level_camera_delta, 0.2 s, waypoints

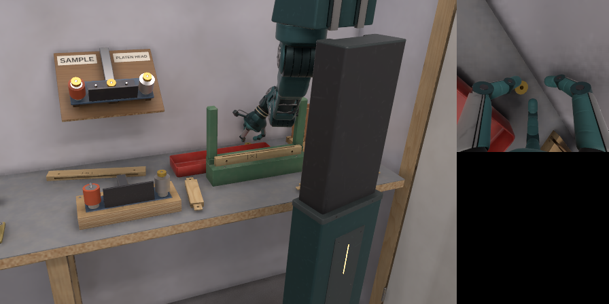R 106 690 1663, -21 81 54, 66 -29 69, 47, tips 0 -32 152, 27 16 152, -27 16 152. Base. Camera 745, 1 42 91, 100 -2 0

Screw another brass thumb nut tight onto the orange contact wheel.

R500500500500500500499t500500500i500500500m500500500 B500500499
